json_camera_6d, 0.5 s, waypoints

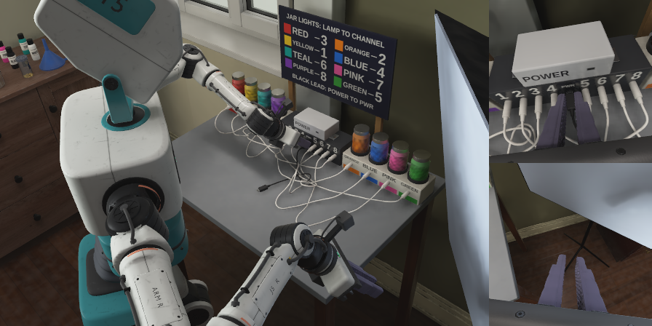R 260 250 1011, 69 44 58, 27 59 -76, 17. L 193 -65 1614, 58 20 79, 68 41 -61, 14. Base. Camera 1801, -9 -78 -62
{"right": {"position": [0.260, 0.250, 1.011], "rotation": [0.676, -0.678, -0.287, 0.266, 0.588, -0.764], "gripper": 0.017}, "left": {"position": [0.193, -0.065, 1.614], "rotation": [0.444, -0.890, -0.101, 0.683, 0.409, -0.605], "gripper": 0.014}, "base": [0.000, 0.000, 0.000]}

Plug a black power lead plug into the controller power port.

{"right": {"position": [0.260, 0.250, 1.012], "rotation": [0.677, -0.678, -0.286, 0.266, 0.587, -0.764], "gripper": 0.017}, "left": {"position": [0.202, -0.075, 1.620], "rotation": [0.422, -0.899, -0.122, 0.688, 0.404, -0.602], "gripper": 0.000}, "base": [0.000, 0.000, 0.000]}
